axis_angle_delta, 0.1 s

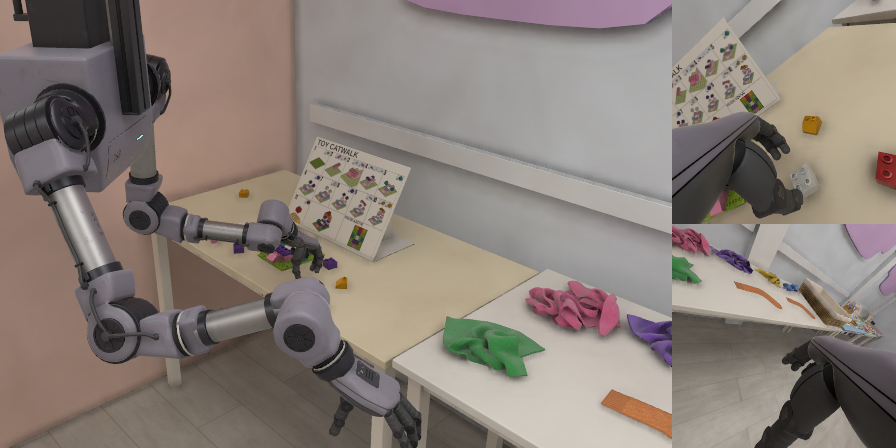R 593 -425 195, 0 0 -100, 100 0 0, 96, tips 15 -12 123, 26 105 124, 5 106 125, -16 106 122, -40 102 103. L 384 380 31, 0 0 -100, -59 -81 0, 49, tips 15 -15 124, 23 -79 125, 5 -79 125, -11 -40 66, -27 -37 60. Base. Camera 602 -1241 910, -8 91 -41, 100 9 1

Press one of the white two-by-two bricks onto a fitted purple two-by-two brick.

right position: 0.0 0.1 0.0; thumb: 0.0 0.0 0.0
left position: 0.2 -0.7 -0.4; rotation: -0.84 -0.47 -0.26 0.2; gripper: 4.9; thumb: 0.0 0.0 0.0; index: 0.0 0.0 0.0; middle: 0.0 0.0 0.0; ring: 0.0 0.0 0.0; little: 0.0 0.0 -0.1
base: 0.0 0.0 0.0
